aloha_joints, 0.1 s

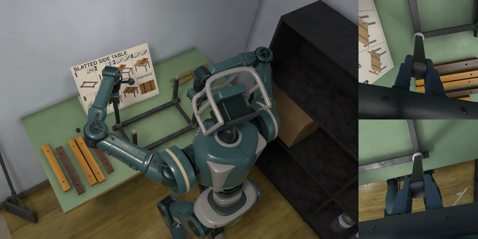R joints 106 41 -94 125 -76 89 85, 342 -119 214, 0 0 -100, -2 -100 0, 20. L joints 103 36 -99 79 -80 91 -74, 544 215 213, 0 0 -100, -91 42 0, 20. Torso joints 362. Base. Camera -361 558 1416, 45 -37 -81, -55 -83 7
[1.801, 0.636, -1.735, 1.373, -1.390, 1.581, -1.285, 0.18, 1.849, 0.708, -1.633, 2.176, -1.331, 1.550, 1.477, 0.18, 0.362, 0.000, 0.000, 0.000]

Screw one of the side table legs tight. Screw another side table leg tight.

[1.791, 0.634, -1.724, 1.369, -1.393, 1.589, -1.790, 0.00, 1.872, 0.706, -1.663, 2.177, -1.324, 1.528, 1.926, 0.00, 0.364, 0.000, 0.000, 0.000]
